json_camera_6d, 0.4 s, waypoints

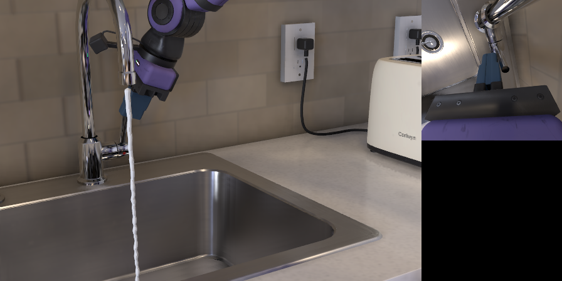R -138 -54 1098, -44 83 35, -38 -52 76, 0. Camera 1271, -2 -97 -26
{"arm": {"position": [-0.138, -0.054, 1.098], "rotation": [-0.816, -0.197, -0.543, -0.380, -0.525, 0.762], "gripper": 0.000}}

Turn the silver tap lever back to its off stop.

{"arm": {"position": [-0.150, -0.062, 1.117], "rotation": [-0.817, -0.198, -0.542, -0.377, -0.527, 0.761], "gripper": 0.000}}
